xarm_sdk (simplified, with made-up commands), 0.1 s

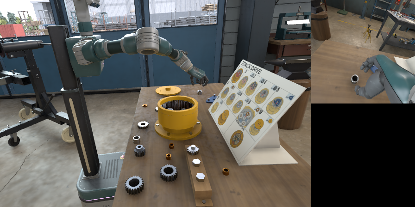R 691 -63 77, 14 33 -94, 92 -40 0, 47, tips 15 15 124, 23 78 126, 7 78 125, -10 40 66, -21 39 60. Base. Camera 293 -1157 453, 10 91 -40, 99 -13 -6
arm.set_servo_cartesian([691.4, -63.4, 77.2, -179.8, -20.7, 66.4])
arm.set_gripper_position(420)
arm.move_thumb(15.2, 15.4, 124.1)
arm.move_index(23.5, 77.7, 125.6)
arm.move_middle(6.7, 77.9, 125.1)
arm.move_ring(-9.8, 40.4, 66.1)
arm.move_little(-21.4, 38.9, 59.7)
base.move(0.0, 0.0, 0.0)

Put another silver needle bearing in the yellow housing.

arm.set_servo_cartesian([703.9, -53.0, 55.5, -180.3, -21.7, 59.1])
arm.set_gripper_position(422)
arm.move_thumb(15.3, 15.2, 123.9)
arm.move_ring(-9.8, 40.4, 66.2)
arm.move_little(-21.3, 38.8, 59.7)
